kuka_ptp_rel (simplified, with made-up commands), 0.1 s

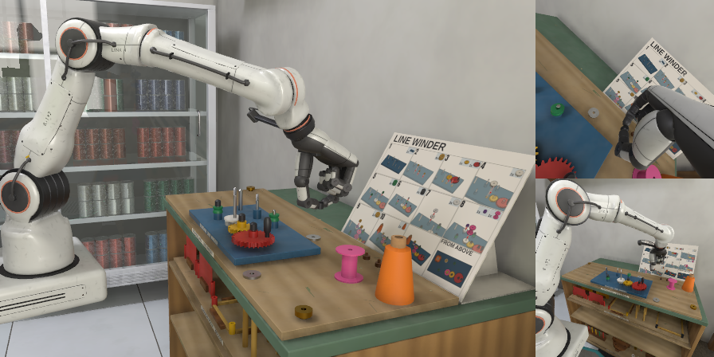R joints 47 20 87 19 59 -80, 577 -392 115, 0 0 -100, 100 0 0, 1, tips 25 51 154, 26 83 156, 9 64 89, -14 61 80, -31 59 72. Torso joints 290. Base. Camera -91 -1173 389, 55 81 -20, 83 -56 2

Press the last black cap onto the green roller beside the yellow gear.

PTP_REL {A1 -1.53, A2 -2.86, A3 3.83, A4 0.49, A5 -1.93, A6 1.46}
GRIP(0.0)
